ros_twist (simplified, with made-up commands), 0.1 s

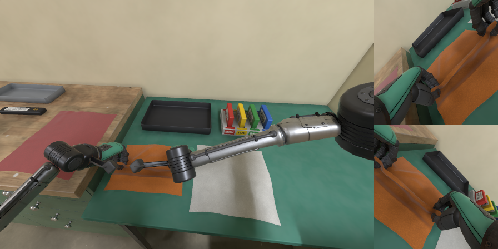R 404 71 879, 1 -1 -100, 99 17 1, 0, tips 16 44 122, 21 59 125, 4 57 125, -12 53 121, -28 55 110. L 406 280 865, 1 1 -100, -98 20 -1, 0, tips 16 -44 122, 21 -59 125, 5 -57 125, -12 -54 121, -27 -56 109. Base. Head 6 38. Camera 120 8 1351, 73 8 -67, 10 -100 -1

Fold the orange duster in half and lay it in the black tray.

right_twist: {linear: {x: 0.015, y: 0.001, z: -0.002}, angular: {x: 0.00, y: 0.00, z: 0.00}}
right_gripper: {position: 0.000}
right_thumb: {thumb_x: -0.003, thumb_y: -0.060, thumb_z: 0.016}
right_index: {index_x: 0.005, index_y: 0.037, index_z: 0.010}
right_middle: {middle_x: -0.003, middle_y: 0.025, middle_z: 0.001}
right_ring: {ring_x: 0.000, ring_y: 0.031, ring_z: 0.005}
right_little: {little_x: -0.001, little_y: 0.030, little_z: 0.000}
left_twist: {linear: {x: 0.000, y: 0.000, z: 0.000}, angular: {x: 0.00, y: 0.00, z: 0.00}}
left_gripper: {position: 0.000}
left_thumb: {thumb_x: 0.000, thumb_y: 0.000, thumb_z: 0.000}
left_index: {index_x: 0.000, index_y: 0.000, index_z: 0.000}
left_middle: {middle_x: 0.000, middle_y: 0.000, middle_z: 0.000}
left_ring: {ring_x: 0.000, ring_y: 0.000, ring_z: 0.000}
left_little: {little_x: 0.000, little_y: 0.000, little_z: 0.000}
cmd_vel: {linear: {x: 0.000, y: 0.000}, angular: {z: 0.00}}
head: {pan: 0.00, tilt: 0.00}
